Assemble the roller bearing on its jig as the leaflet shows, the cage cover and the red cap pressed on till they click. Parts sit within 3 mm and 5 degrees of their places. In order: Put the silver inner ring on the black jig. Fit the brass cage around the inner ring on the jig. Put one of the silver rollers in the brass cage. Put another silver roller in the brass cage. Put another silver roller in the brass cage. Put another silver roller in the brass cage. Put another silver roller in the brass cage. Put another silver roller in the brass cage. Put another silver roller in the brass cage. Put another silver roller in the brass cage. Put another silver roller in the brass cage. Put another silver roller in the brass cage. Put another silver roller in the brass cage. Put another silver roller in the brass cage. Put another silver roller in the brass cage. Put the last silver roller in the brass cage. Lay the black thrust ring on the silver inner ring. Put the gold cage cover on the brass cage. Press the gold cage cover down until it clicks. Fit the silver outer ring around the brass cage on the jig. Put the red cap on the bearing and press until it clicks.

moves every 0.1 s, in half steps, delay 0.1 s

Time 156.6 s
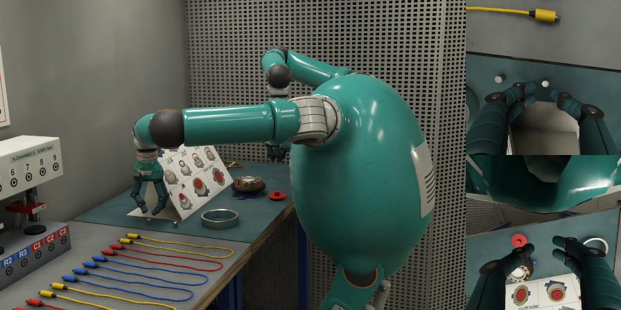C514 R534600660500600500450499413028t500477646i512522647m488522647e538535735 L438633635499600500405499531019t500518645i512483646m488482647e463561566

L490522484501500498500
L496524494
L501520503500502500500
L501516503
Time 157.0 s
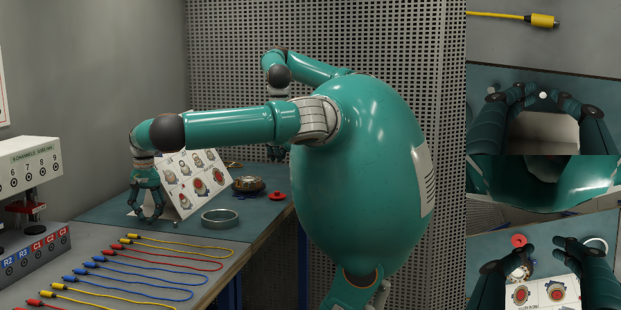C514 R534600660500600500450499413028t500477646i512522647m488522647e538535735 L436638634500600500405500532019t500518645i512483646m488482647e463563565

L500508500
hold
Lt500496500i500503500m500504500
Lt500495500i500504500m500505500
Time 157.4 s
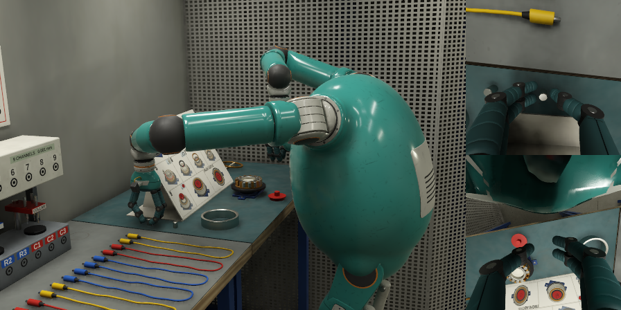C514 R534600660500600500450499413028t500477646i512522647m488522647e538535735 L436639633500600500405500532017t500518645i512483646m488483647e463563566

Lt500495500i500504500m500505500
Lt500495500i500504500m500505500
Lt500495500i500504500m500505500
Lt500501500i500504500m500500499
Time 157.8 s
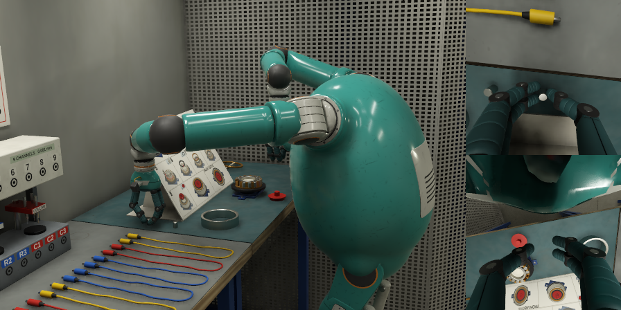C514 R534600660500600500450499413028t500477646i512522647m488522647e538535735 L436639633500600500405500532008t500513646i512488646m488487647e463563566

Li500505500m500500499
Li500505500
Li500505500
Lt500497499i500500499m500502500
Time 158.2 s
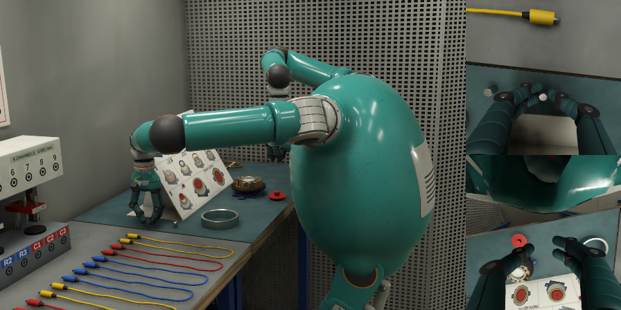C514 R534600660500600500450499413028t500477646i512522647m488522647e538535735 L436639633500600500405500532007t500514646i512494647m488487647e463563566

Lt500493498i500501499m500504499
Li500501499m500505499
Lm500505498
Lm500506498
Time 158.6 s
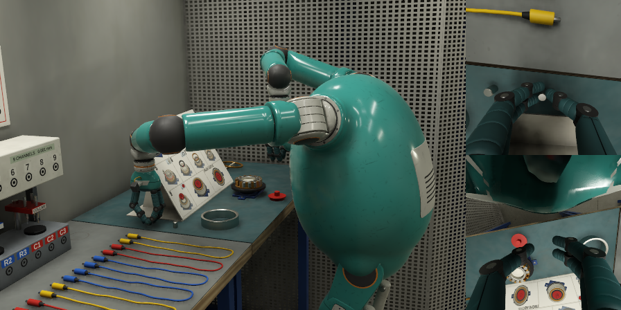C514 R534600660500600500450499413028t500477646i512522647m488522647e538535735 L436639633500600500405500532003t500511645i512495645m488487647e463563566

Li500502500m500507498
hold
hold
L500492500
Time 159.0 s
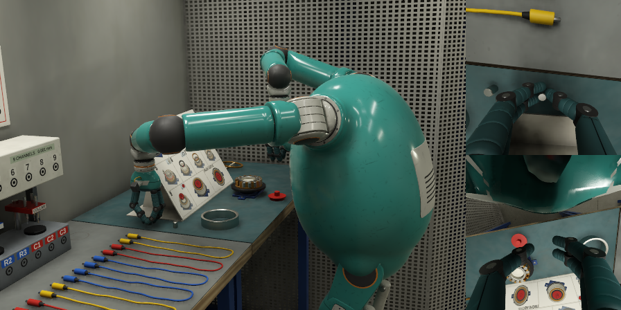C514 R534600660500600500450499413028t500477646i512522647m488522647e538535735 L436639633500600500405500532002t500511645i512496646m488487647e463563566

L505484498
L529474494
L560470490
L584474490
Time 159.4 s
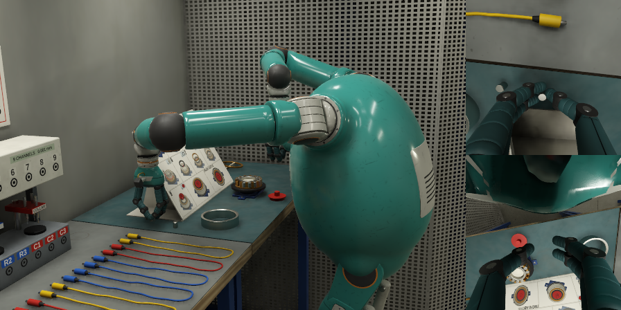C514 R534600660500600500450499413028t500477646i512522647m488522647e538535735 L443634632500600500405500532002t500511645i512497645m488487647e464560562

L598482493e509478476
L602486514
L596486540
L582488567
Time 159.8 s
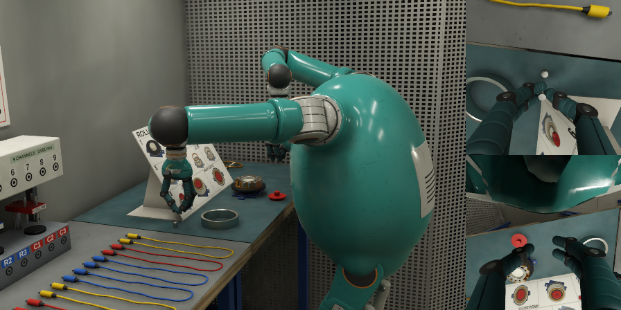C514 R534600660500600500450499413028t500477646i512522647m488522647e538534735 L464630635499600500405499532002t500511645i512497645m488487647e464558562

L564486585
L555486594
L553488595e491502604
L552488597
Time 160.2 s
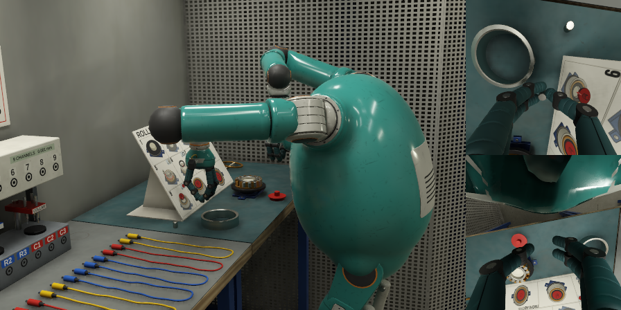C514 R534600660500600500450500413028t500477646i512522647m488522647e538534735 L479627657500600500405500532002t500511645i512497645m488487647e461559582

L552488597
L550488596
L550486596
L550486596
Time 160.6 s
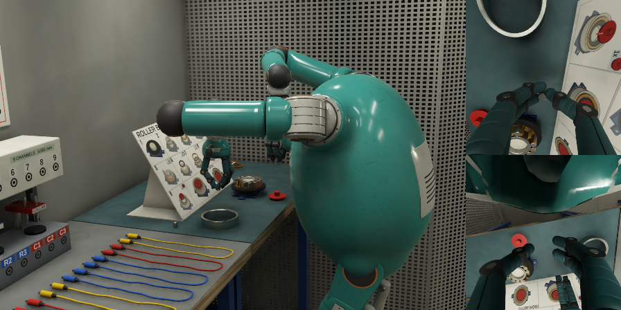C514 R534600660500600500450500413028t500477646i512522647m488522647e538534735 L490624678500600500405500532002t500511645i512497645m488487647e464560606

L549488593
L545492583
L538496570m500507497
L527500552
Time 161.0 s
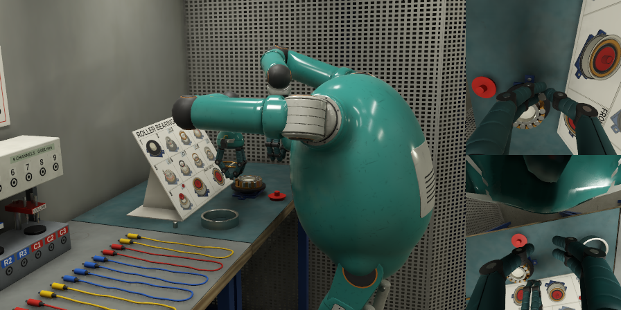C514 R534600660500600500450500413028t500477646i512522647m488522647e538534735 L499623694500600499405500532002t500511645i512497645m488487647e472560625

L517506534
L508506517
hold
hold
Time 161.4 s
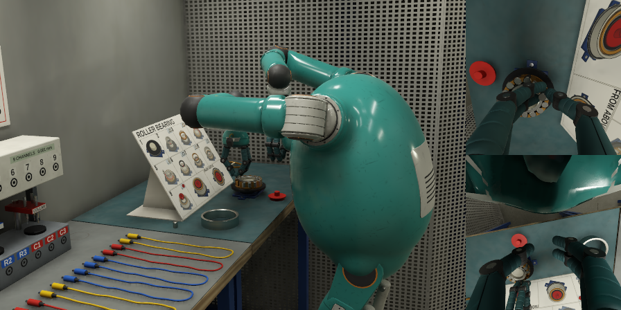C514 R534600660500600500450499413028t500477646i512522647m488522647e538534735 L501624699500600500405500532002t500511645i512497645m488487647e475560629

hold
L501504498
L501508498
L501514498
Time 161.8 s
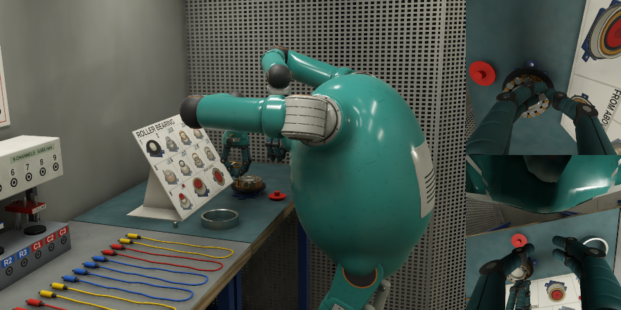C514 R534600660500600500450499413028t500477646i512522647m488522647e538534735 L501625699500600500405500532002t500511645i512497645m488487647e475561629

L500516500
L500510500
hold
hold
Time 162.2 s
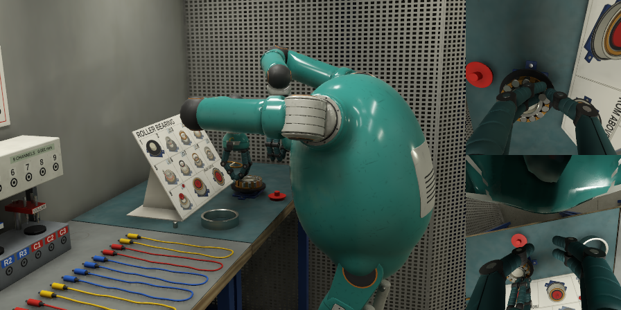C514 R534600660500600500450499413028t500477646i512522647m488522647e538534735 L501627699500600500405500532002t500512645i512497645m488488647e475562629

Lt500497499m500505498
Lt500499500m500502499
Lt500501500i500499500m500499500
Lt500502500i500497500m500498500
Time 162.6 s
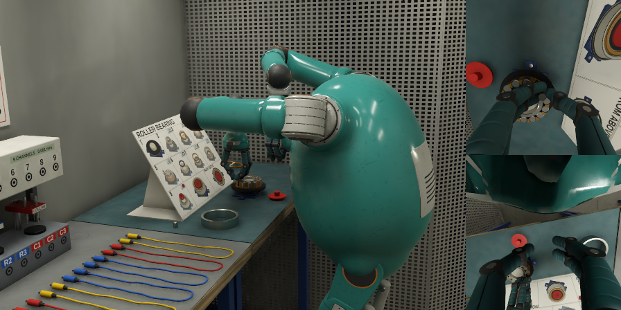C514 R534600660500600500450499413028t500477646i512522647m488522647e538534735 L501627699500600500405500532004t500513646i512496645m488486647e475562629

Lt500503500i500496500m500497500
L500498500t500504500i500495500m500496500
Lt500505500i500489501m500496500
Li500490501m500498500
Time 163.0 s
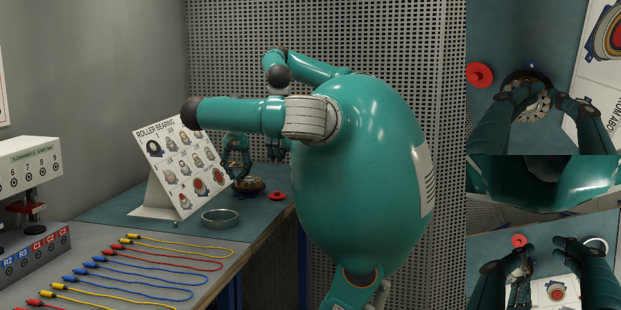C514 R534600660500600500450499413028t500477646i512522647m488522647e538534735 L501627699500600500405500532013t500517646i512490646m488483647e475562629

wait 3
Li500499500
hold
hold
L500490500t500499500m500501500
